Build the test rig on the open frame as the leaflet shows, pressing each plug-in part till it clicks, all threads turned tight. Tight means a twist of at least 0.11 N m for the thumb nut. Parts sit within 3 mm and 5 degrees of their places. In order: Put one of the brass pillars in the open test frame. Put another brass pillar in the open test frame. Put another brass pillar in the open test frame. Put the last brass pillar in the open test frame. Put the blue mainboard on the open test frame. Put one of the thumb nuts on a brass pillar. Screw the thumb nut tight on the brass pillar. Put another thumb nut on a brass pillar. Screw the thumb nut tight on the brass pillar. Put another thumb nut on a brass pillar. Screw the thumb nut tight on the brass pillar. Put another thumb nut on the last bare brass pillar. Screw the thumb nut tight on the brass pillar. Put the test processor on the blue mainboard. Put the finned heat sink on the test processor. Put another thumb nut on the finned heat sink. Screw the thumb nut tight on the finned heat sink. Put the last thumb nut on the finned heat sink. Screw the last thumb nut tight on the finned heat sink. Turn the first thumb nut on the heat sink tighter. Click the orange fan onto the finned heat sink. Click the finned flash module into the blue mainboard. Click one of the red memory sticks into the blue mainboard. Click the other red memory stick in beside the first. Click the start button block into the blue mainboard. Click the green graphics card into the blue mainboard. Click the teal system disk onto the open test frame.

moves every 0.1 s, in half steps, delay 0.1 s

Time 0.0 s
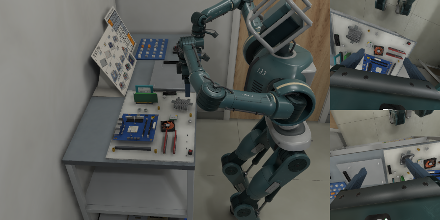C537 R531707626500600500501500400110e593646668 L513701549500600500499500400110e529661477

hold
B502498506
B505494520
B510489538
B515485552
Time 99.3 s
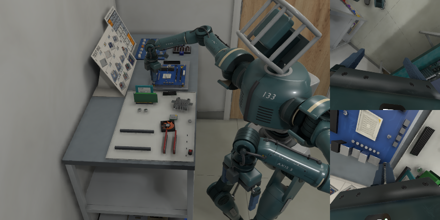C537 R469751645500600499563499422007e539676630 L543701405499600500549500413110e612667380

R500500500500398500500
R500500500498396500520
R500502500498398500500e502510502
R500502500500404500500
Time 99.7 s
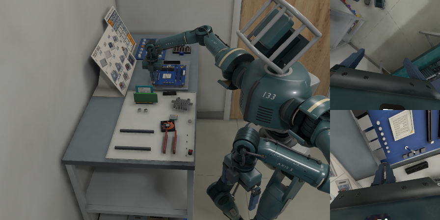C537 R469751645500600499599500487007e539676630 L543701405499600500549500413110e612667380

R500500500500440500500
R500500500500478500500
R500500500500496500500
hold
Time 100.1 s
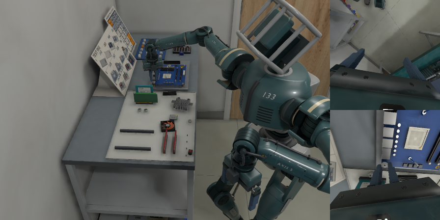C537 R469751645500600499597500522018e540677631 L543701405499600500549500413110e612667380

hold
hold
R498506500
R498512500
R500514500
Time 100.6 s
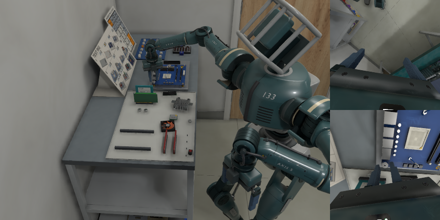C537 R469751645500600499597500523027e539677630 L543701405499600500549500413110e612667380

R500512500
R500508500
R500506500502500502473
hold
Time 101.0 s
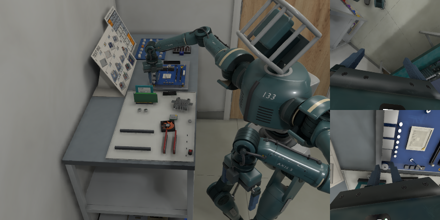C537 R469754645500600499597500523027e539678630 L543701405499600500549500413110e612667380

R500500500500500500500
hold
R500500500500504500500
R500500500500522500500
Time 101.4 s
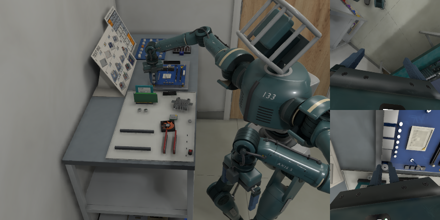C537 R469754645499600499597501523018e539678630 L543701405499600500549500413110e612667380

R500500500500540500500
R500500500500552500500
R500500500500550500500
R500500500500532500500
